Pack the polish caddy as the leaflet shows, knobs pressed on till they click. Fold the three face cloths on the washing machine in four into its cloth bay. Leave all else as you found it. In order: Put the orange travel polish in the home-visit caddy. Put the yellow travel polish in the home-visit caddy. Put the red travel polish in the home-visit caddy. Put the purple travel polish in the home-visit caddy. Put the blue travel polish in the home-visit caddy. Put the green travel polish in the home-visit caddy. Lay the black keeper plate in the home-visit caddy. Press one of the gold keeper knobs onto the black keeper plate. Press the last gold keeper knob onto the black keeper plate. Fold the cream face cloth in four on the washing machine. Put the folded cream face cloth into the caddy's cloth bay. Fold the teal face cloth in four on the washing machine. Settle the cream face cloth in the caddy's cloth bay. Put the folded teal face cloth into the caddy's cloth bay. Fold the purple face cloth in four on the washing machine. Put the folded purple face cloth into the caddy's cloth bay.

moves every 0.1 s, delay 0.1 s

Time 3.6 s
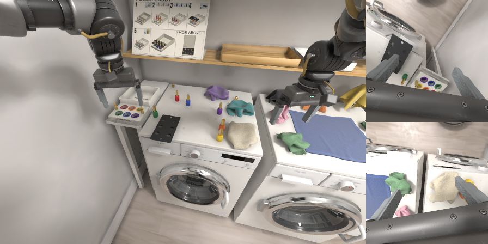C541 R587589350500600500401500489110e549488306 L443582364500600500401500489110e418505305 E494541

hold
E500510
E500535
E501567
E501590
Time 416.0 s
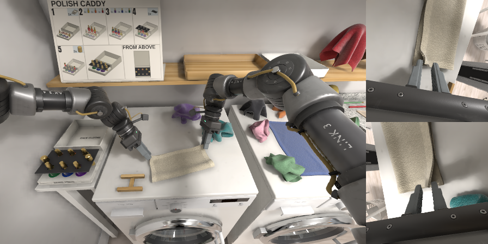C541 R520634359481587455476540588020e556543332 L462632345552582476524459412020e391543315 E497541

R507483503506500501500e520485498 L493482498507500502500
R507479502509500502500e530484497 L494479498510500502500
R508480500510503504503e542484495 L496481498509496503503
R509484499509508505500 L500489499505490504500
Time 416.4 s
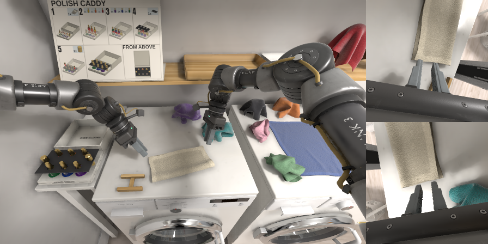C541 R523627361479591463476532592020e563538331 L459625344550585484525468408020e387537311 E497541

R510490497507512506506 L503497499501484505500
R511491497506515507500 L504499500500482505500
R511491497506515507503 L504499499500481505503
R511491497506515507500 L504499498500482504500
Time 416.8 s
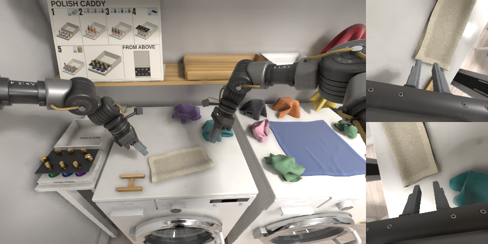C541 R527623360467592477490521597029e584535328 L460623344546589497545473415026e383534309 E497541

R510490497506515507500 L503499498500482504500
R511491497505515507500 L503499499500482504500e505493501
R511490498505514507505 L503499498500482505504
R512490497506514507500 L503499498500481505500
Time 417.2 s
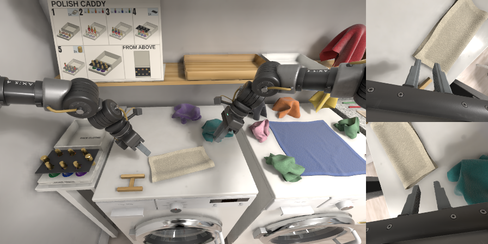C541 R531619359455589492508513599034e603537322 L461623344541591508567476429030e384533309 E497541

R511490497506515506503 L504499498500481505500
R512491497506515506500 L503499498500481504500
R511490498506515507503 L503499498500482504503
R512491498506514507500 L502499498500482505500
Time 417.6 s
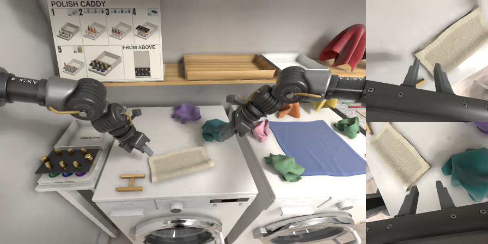C541 R535616358448585510528506596040e617540314 L462623343532593517584481449033e388530310 E497541

R512490497506514507503 L503498498500482505500
R513491497506514506500 L503498498500482505500
R513490497506515506500 L503498498500482505504
R512490498506515507500 L502499497500482505500e527488506
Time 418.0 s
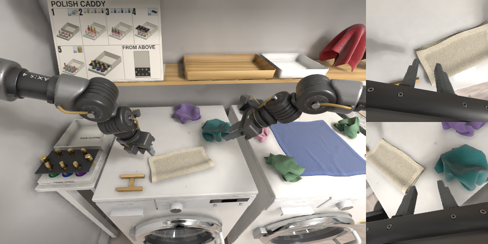C541 R540612357444578527546502589043e628543304 L463622342520595523595487472037e395527313 E497541

R510492498505512506500 L502499497500481504500
R506496499 L502499497500481504500
R501498500500501500503 L502498497500481505504
R499500501500500500500 L501499497500482505500
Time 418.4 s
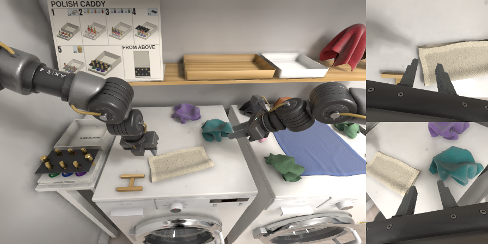C541 R544609356444573539557500582043e635546298 L464621341508596527600492497041e405523315 E497541

R499500500500500500500 L502499497500482505500
L502499497500482504500
L502498497500485504500
R500500500 L501499498
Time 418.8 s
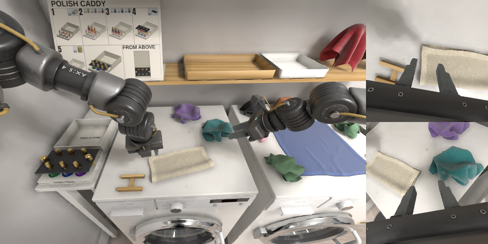C541 R544609356444573539557500582046e635546298 L465621340495596527598499522041e417521317 E497541

hold
hold
hold
L501503499
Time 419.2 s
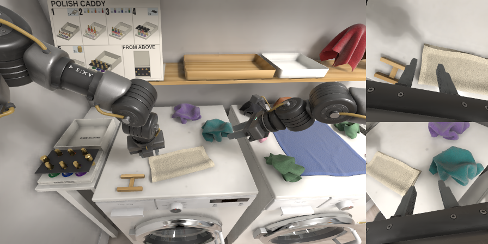C541 R544609356444573539557500582046e635546298 L465621339493596527597500526041e420520317 E497541

L502507499500499500500
L504514498e508507504
L506519498500499500500
L508523497500499500500
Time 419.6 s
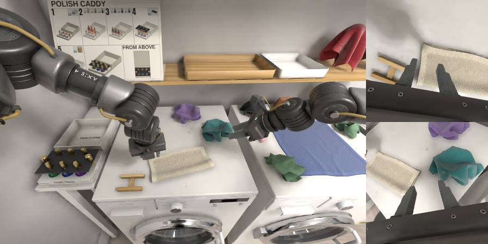C541 R544609356444573539557500582046e635546298 L466625339492596527596500527041e421522318 E497541

L508524497
L507524496500499500500
L506522497
L505516498500499500500
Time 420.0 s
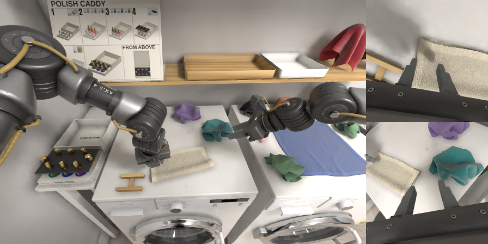C541 R544609356444573539557500582046e635546298 L469634338492596527596500528041e426529321 E497541

L504511498500499500500
hold
hold
L500500500
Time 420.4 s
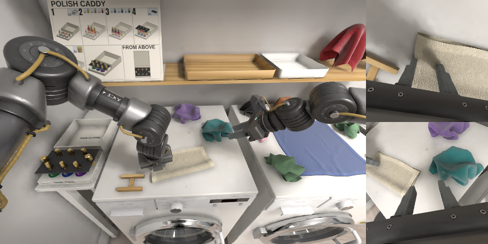C541 R544609356444573539557500582046e635546298 L470638337492596527596500529041e429533322 E497541

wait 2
L500502500
L500504500
L500505500
L500505500
hold
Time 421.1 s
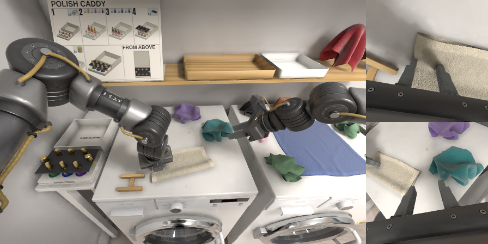C541 R544609356444573539557500582046e635546298 L470639337492596527596500529041e429534323 E497541

hold
hold
L500504500500500500495
hold
hold
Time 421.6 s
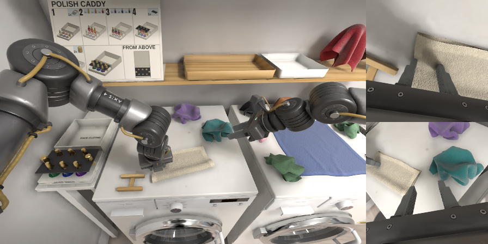C541 R544609356444573539557500582046e635546298 L471639338492596527596500529036e429534323 E497541

L499504500499500500500
L499504500499500500494
hold
hold
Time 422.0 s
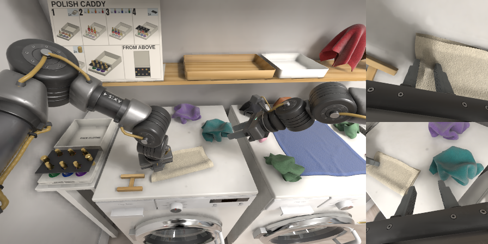C541 R544609356444573539557500582046e635546298 L471639338492596527596500529030e429534323 E497541

hold
L499504500500500500493
hold
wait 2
L499504500499500500494
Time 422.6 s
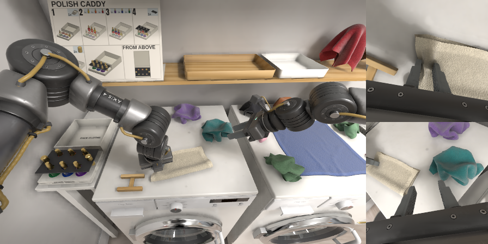C541 R544609356444573539557500582046e635546298 L471639338492596527596499529024e429534323 E497541

hold
hold
hold
L499504500500500501493
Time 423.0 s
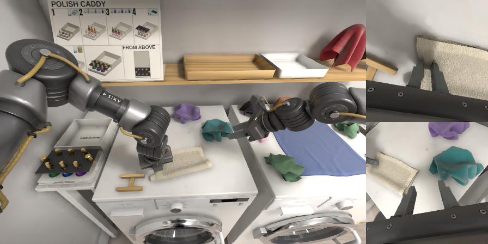C541 R544609356444573539557500582046e635546298 L471639338492596527596499529018e428535323 E497541

hold
hold
hold
L499504500499500500494
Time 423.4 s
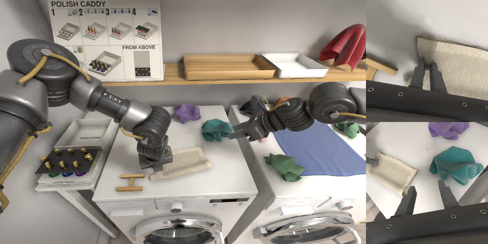C541 R544609356444573539557500582046e635546298 L471639338492596527596500529013e429534323 E497541

hold
hold
hold
L499504499500500500495
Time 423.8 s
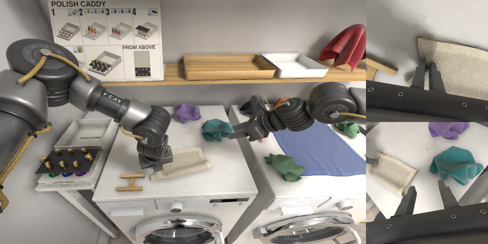C541 R544609356444573539557500582046e635546298 L471639338492596527596500529010e429534323 E497541

hold
hold
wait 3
L498496503499501500500
L497487506499503500500
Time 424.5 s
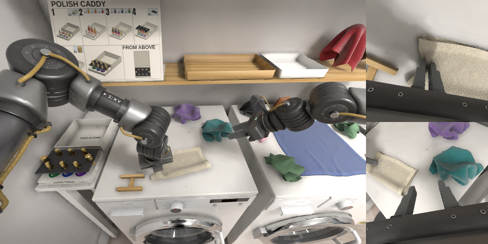C541 R544609356444573539557500582046e635546298 L470639338492596527596500529008e429534323 E497541

L495481510500504500500
L495479511500505500500e490481494
L494479512500505500500
L494480513500505500500
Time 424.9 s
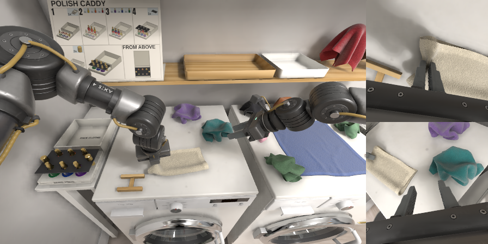C541 R544609356444573539557500582046e635546298 L469632341494596527597500523008e425529321 E497541

L493482514500505500500
L493484516500505500500
L491485518500506500500
L491486519500507500500
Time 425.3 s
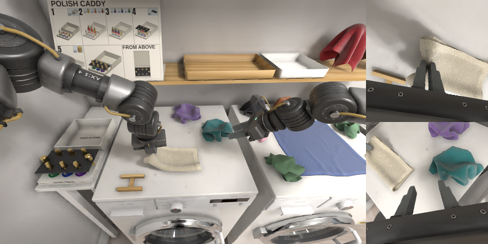C541 R544609356444573539557500582046e635546298 L466625347495596527599500516008e420524319 E497541

L490485523500507500500
L489486526500507500500
L487487528500507500500
L486488528501508500500
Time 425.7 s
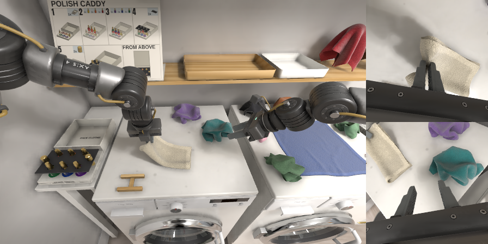C541 R544609356444573539557500582046e635546298 L462619356498596527600500507007e415522317 E497541

L485488528501507500500e491495496
L484489527501506500500
L484491523500505500500
L483493519
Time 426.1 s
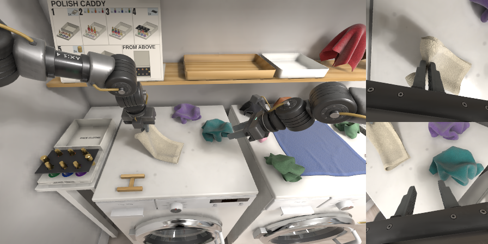C541 R544609356444573539557500582046e635546298 L456615367500596528600500498007e411520316 E497541

L481495517
L479496514500499501500
L476496512500498502500
L473496511500497503500
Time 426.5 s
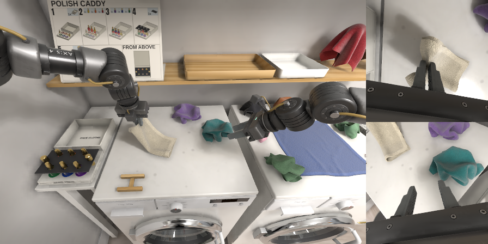C541 R544609356444573539557500582046e635546298 L448613374500596528600501497007e408520315 E497541

L470497511501497504500
L468497509500496505500e492505500
L467497507500496506500
L467498506500496506500
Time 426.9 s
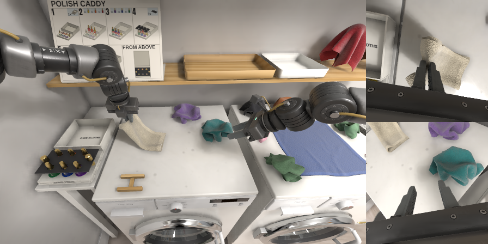C541 R544609356444573539557500582046e635546298 L436611378493596527600506502007e405521314 E497541

L467499504500497507500e492503498
L469498502500498506500e489507499
L470499499500499506500
L469499498500500506500
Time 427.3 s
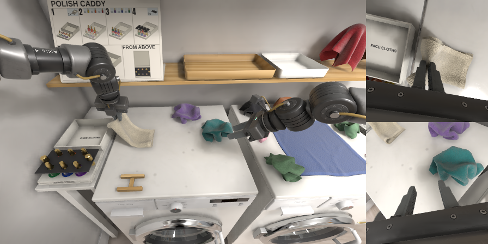C541 R544609356444573539557500582046e635546298 L423611379485595527599514506007e401523314 E497541

L469500498500500506500
L470500498500500506500
L470499498500500507500
L469499498499499507500
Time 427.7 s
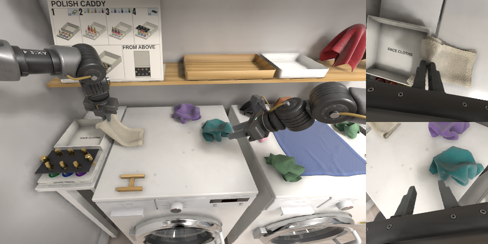C541 R544609356444573539557500582046e635546298 L411611378478594527597522506007e397523312 E497541

L469499498499499507500
L469499498500500507500
L469499498500500508500
L469499498500500508500
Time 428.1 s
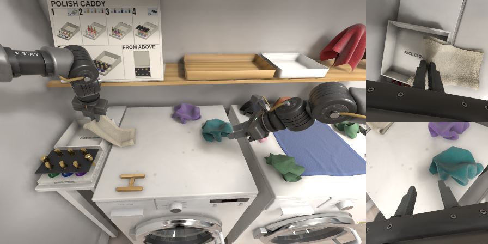C541 R544609356444573539557500582046e635546298 L399611377469591526595531506007e394523311 E497541

L469500498499500508500e491506498
L470499498499500507500
L480500499500500505500
hold
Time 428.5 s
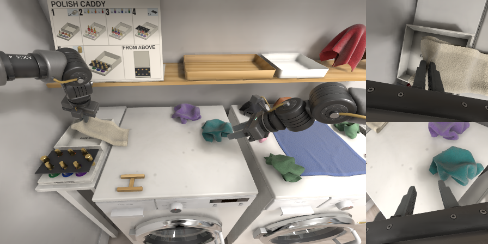C541 R544609356444573539557500582046e635546298 L387611377460588525592540505007e390525310 E497541

hold
L501499500500500501500
hold
hold
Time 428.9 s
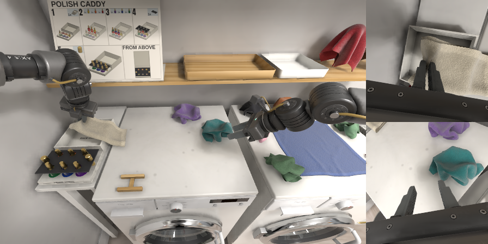C541 R544609356444573539557500582046e635546298 L386611377459588526591541505007e390525310 E497541

hold
L498499499
L496497499500500501500
L493495500500500502500
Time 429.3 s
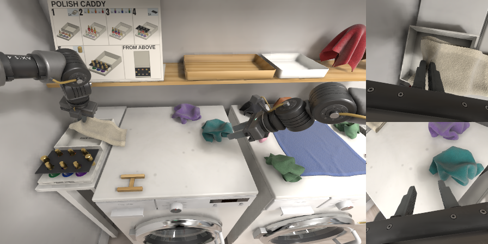C541 R544609356444573539557500582046e635546298 L386610377459588526591541505007e390525310 E497541

L491494500500500503500
L487492499500500504500
L485490499499500504500
L482488499499500505500
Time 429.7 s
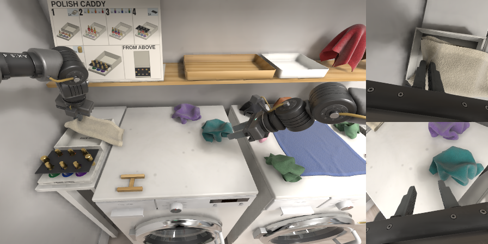C541 R544609356444573539557500582046e635546298 L382608376456586526589544505007e389524309 E497541

L482488499500500505500
L481487499500500506500
L481487499500499505500
L482487500500499505500
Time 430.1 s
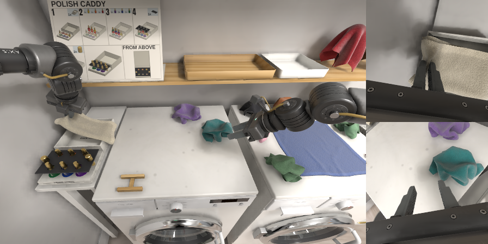C541 R544609356444573539557500582046e635546298 L375603376450583525586550505007e388522308 E497541

L483489500500500505500
L486490500500500505500
L488492499500500504500
L492494499
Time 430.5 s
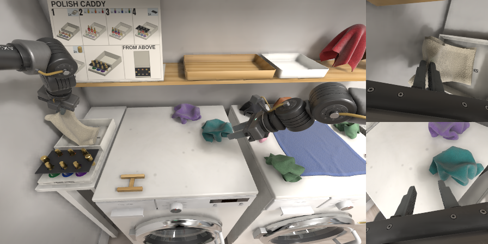C541 R544609356444573539557500582046e635546298 L368599376445580525583555505007e388520307 E497541

L494496499
L497498500500500501500
hold
hold
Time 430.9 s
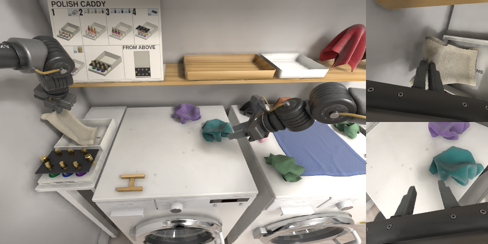C541 R544609356444573539557500582046e635546298 L366597376444579525583556505007e387520306 E497541

hold
hold
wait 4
L501501500
L501503500
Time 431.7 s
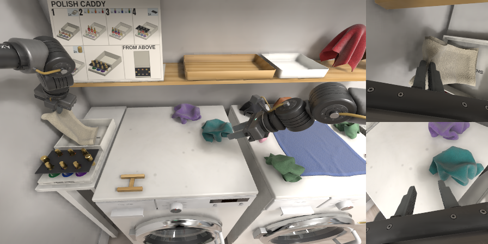C541 R544609356444573539557500582046e635546298 L366598376444579525582556505007e388520306 E497541

L501507500500500500500
L502510500
L502513500500500499500
L503516501
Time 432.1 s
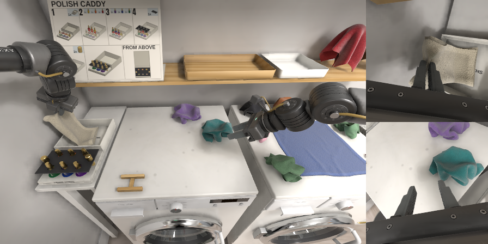C541 R544609356444573539557500582046e635546298 L367601376445580525583556505007e388521307 E497541

L503518500500500499500
L504520500500500499500e496516504
L504520500500500499500
L503521501500500499500
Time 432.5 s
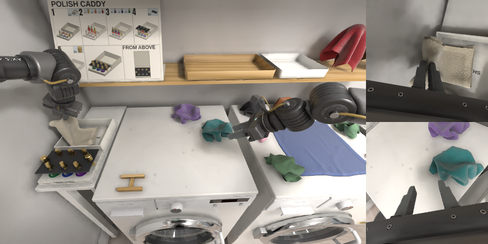C541 R544609356444573539557500582046e635546298 L368608376446581525584554505007e387525308 E497541

L503519501500500499500
L504517500500500499500
L504515500500500499500
L503512501
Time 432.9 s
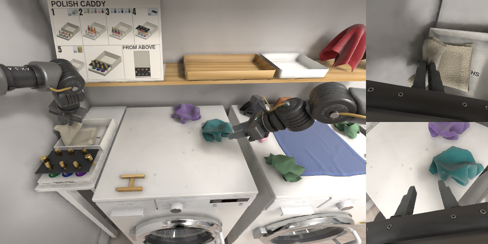C541 R544609356444573539557500582046e635546298 L370615376447581524585553505007e386531310 E497541

L501509500
L501505500
L500502500
hold
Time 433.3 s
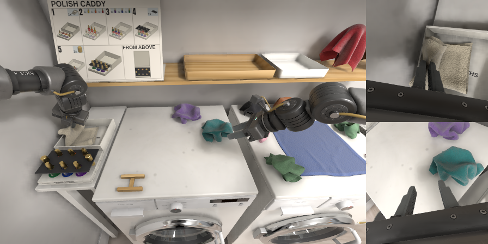C541 R544609356444573539557500582046e635546298 L370619377448582524585553505007e387533311 E497541

hold
L500500499500500499500
L501500500
L505502500500498500500
L510504500500497501500
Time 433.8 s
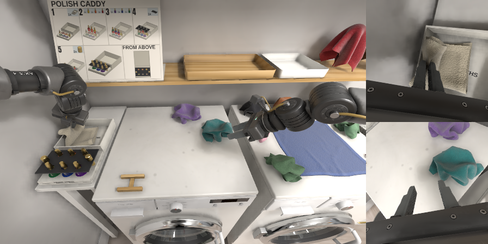C541 R544609356444573539557500582046e635546298 L370619377449582524585552505007e386533310 E497541

L512505500500496500500
L511506500500496500500
L510507500500496500500
L509507500500496500500
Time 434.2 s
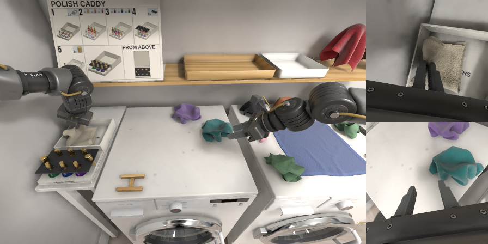C541 R543609356444573539557500582046e635546298 L374621377447582522585552509007e390535313 E497541

L508507500500497500500
L507508500501497500500
L506508500501497500500
L506508500500497500500
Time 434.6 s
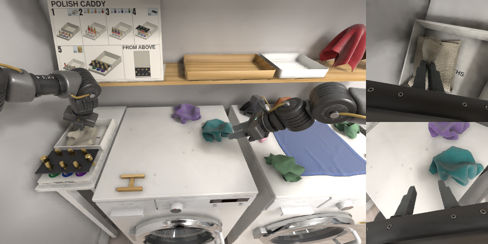C541 R544609356444573539557500582046e635546298 L378624377446582520584552513007e394538315 E497541

L506509499500497500500
L505510499500497500500
L504511500500497500500
L503510500
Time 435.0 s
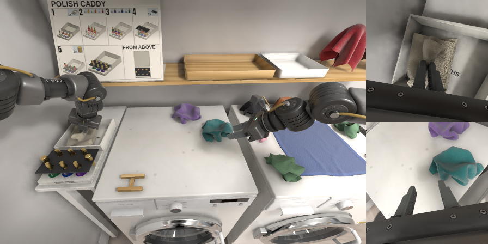C541 R544609356444573539557500582046e635546298 L380627377446582518584552516007e396541317 E497541

L502507500
L500502500501499501500
hold
hold
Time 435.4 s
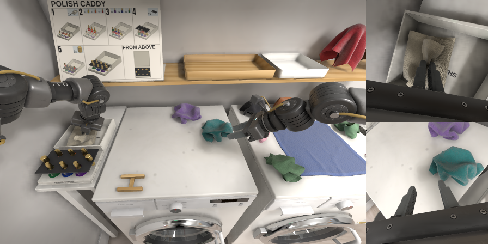C541 R544609356444573539557500582046e635546298 L381630377445582517584552517007e398543318 E497541

L500500499500500500523
hold
hold
hold
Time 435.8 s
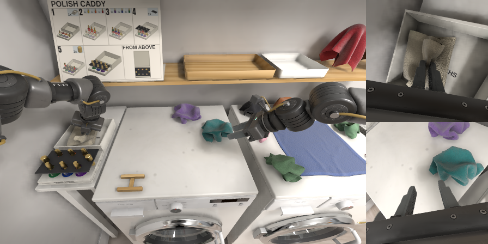C541 R544609356444573539557500582046e635546298 L381630377445582517583552517015e398543318 E497541

hold
hold
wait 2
L501500500
L505500501
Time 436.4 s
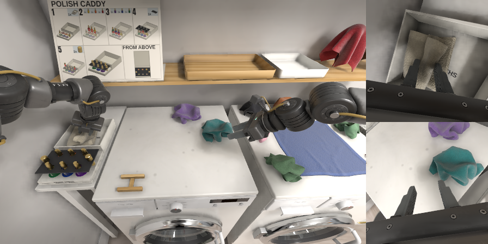C541 R544609356444573539557500582046e635546298 L381630377445582517583552518030e398543318 E497541

L511499502
L514499502
L515499502
L515499502
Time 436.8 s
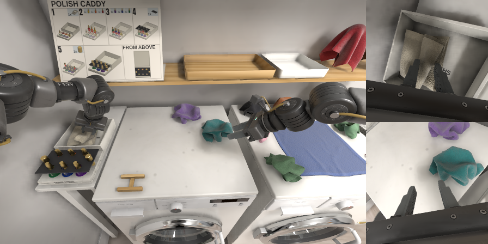C541 R544609356444573539557500582046e635546298 L385630377445582517583552518030e400543319 E497541

L515499503500500499503
L514500503
L514498502500500499505
L511490499501501497500
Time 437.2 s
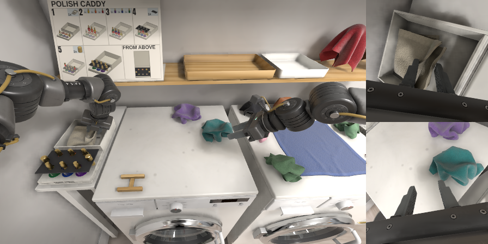C541 R544609356444573539557500582046e635546298 L391630379446582517584552518035e404543320 E497541

L508481497502503494503
L505476496503504492500
L505476496503505491504
L505476496503505491500
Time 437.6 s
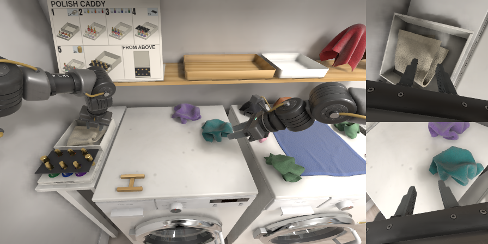C541 R544609356444573539557500582046e635546298 L394623378453586522588544516042e400538318 E497541

L506476496503504491503e476478483
L506476496503504491500
L506477496503504492500
L503485497502503494500
